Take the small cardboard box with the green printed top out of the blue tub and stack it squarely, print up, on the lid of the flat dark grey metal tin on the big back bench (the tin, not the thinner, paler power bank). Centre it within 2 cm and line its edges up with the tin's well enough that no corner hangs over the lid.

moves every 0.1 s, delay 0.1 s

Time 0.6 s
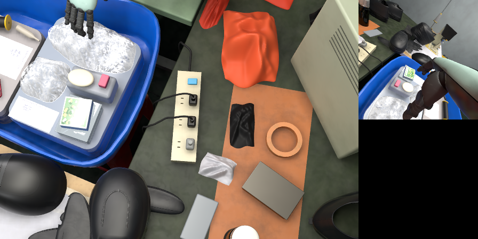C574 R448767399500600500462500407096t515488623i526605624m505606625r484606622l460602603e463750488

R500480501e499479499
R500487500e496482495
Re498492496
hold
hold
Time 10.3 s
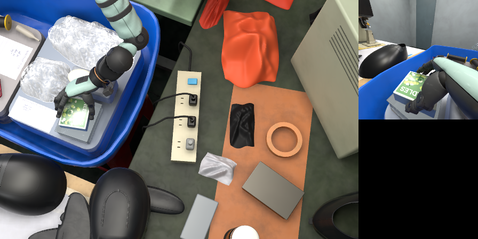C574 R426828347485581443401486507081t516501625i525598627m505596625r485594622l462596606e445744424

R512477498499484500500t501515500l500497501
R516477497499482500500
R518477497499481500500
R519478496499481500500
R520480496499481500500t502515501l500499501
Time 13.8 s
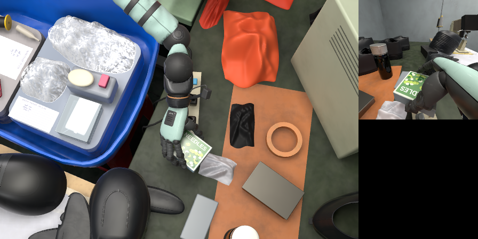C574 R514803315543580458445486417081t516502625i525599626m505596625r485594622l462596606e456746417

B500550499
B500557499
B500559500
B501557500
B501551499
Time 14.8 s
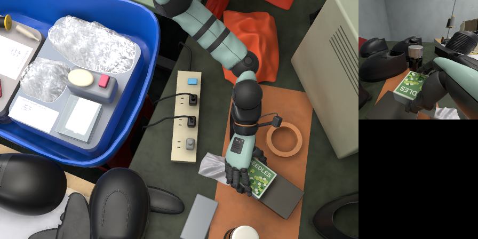C574 R556803297543580458445486418081t516502625i525599626m505596625r485594622l462596606e499746399

hold
hold
hold
R508507498
R517515495500499500500
R523519492500498500500
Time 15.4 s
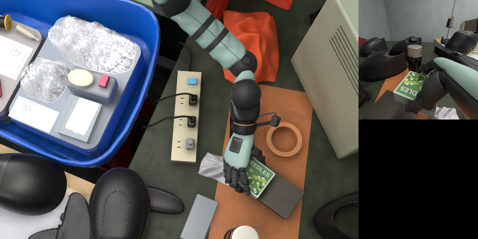C574 R557804297543580458445486418081t516502625i525599626m505596625r485594622l462596606e500746399

R524522493500498500500
R526523493
R525523493500499500500
R521521493
R517520495
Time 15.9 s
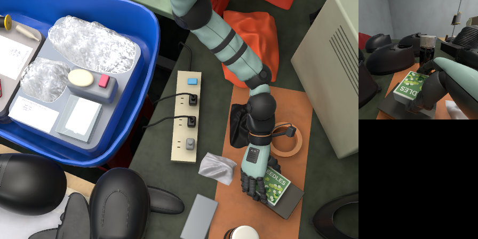C574 R570816293544580459447486416081t516502625i525599626m505596625r485594622l462596606e513745389

R512517497500500500500
R507516498
R502513499
R501509500
hold
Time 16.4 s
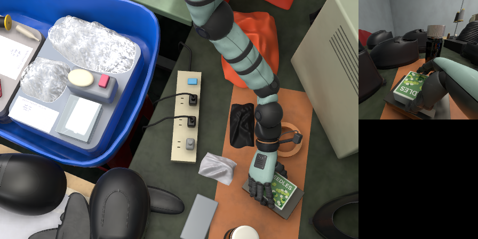C574 R576825291544580459447486416081t516502625i525599626m505596625r485594622l462596606e525741381

R500502500
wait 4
Rt500514500i500494501m500496500l500498501
Rt500512500
Rt500509500i500496500m500497500
Rt500503500i500499500m500499500l500499500
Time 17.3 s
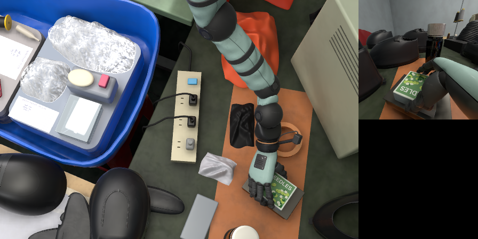C574 R576826291544580459447486416081t516502625i525599626m505596625r485594622l462596606e526740381

Rt500501500
R500500501t500501500i500500501m500500501l500501500
R501498500t499503501i500499501m500499500r500499500l500500501
R500493500t499503501r500499500l500501500
R500489500t499501501i500501500m500501500r500502500l500502499
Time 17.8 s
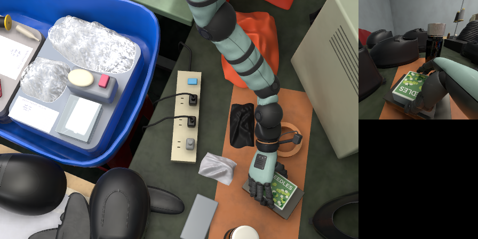C574 R576826291544580459447486416084t517499625i525600626m505597626r485594622l462595607e526741381

R499484500t500497501i500503499m500505500r499506500l499505498
R499477500t500490498i500505498m500511499r499513500l499506497
R493471503500500498500t499489497m500510499
R488466508499499496500t499492498m500506500r499506500
R479464512499499494500i501505498m500501500
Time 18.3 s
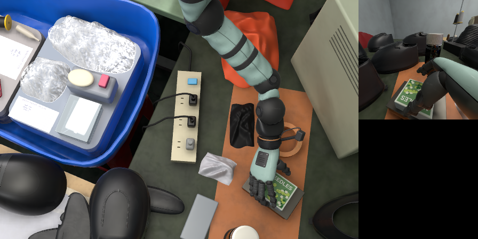C574 R575815291545579459447487416096t516492624i525600626m505606625r484605622l461601604e517744387

R476465515499499493500
R477470514499499494500m500499500
R482476511499500495500
R490486505
R497496502500500499500
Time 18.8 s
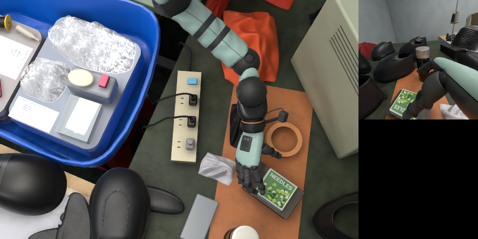C574 R564798298553574459447491416096t515488623i525601626m505607625r484607622l461601604e498746400

hold
hold
hold
hold
hold
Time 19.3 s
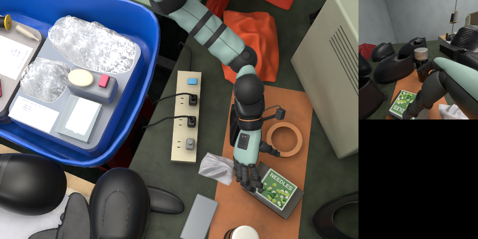C574 R563797299554573459447491416096t515488623i525601626m505607625r484607622l461601604e497746401

hold
hold
hold
hold
hold
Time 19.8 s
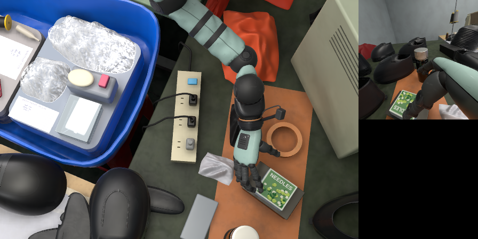C574 R563797299554573459447491416096t515488623i525601626m505607625r484607622l461601604e497746401

done
